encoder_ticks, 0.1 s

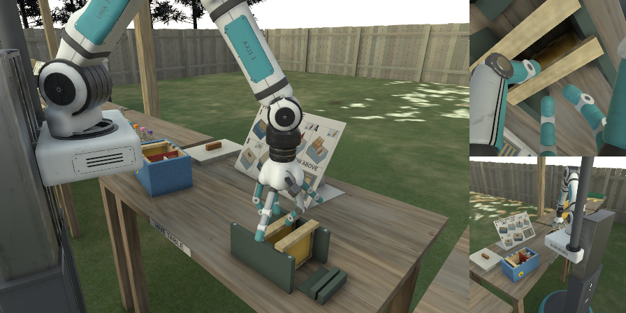R joints 34 33 118 0 30 -140, 439 -258 125, 0 0 -100, -28 96 0, 37, tips 0 -27 147, 111 -36 131, 15 22 147, -15 21 147, -113 -36 130. Torso joints 814. Base. Camera 57 -781 529, 42 83 -37, 89 -46 -1
2438,2418,3386,2049,2389,451,37,0,-27,147,111,-36,131,15,22,147,-15,21,147,-113,-36,130,814,0,0,2048

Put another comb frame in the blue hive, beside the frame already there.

2438,2439,3383,2049,2370,451,37,0,-27,147,113,-37,129,15,22,147,-15,21,147,-112,-36,130,814,0,0,2048
